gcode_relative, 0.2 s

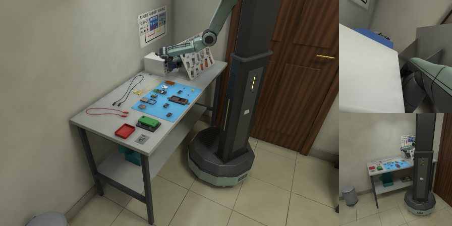R 464 209 841, 17 -13 -98, 25 -95 17, 12, tips 22 34 129, 24 78 130, 8 52 89, -13 48 80. Base. Camera -1042 1133 1668, 70 -41 -59, -51 -86 -1

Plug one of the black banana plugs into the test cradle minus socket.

G91 G1 X3.2 Y-9.7 Z-11.0
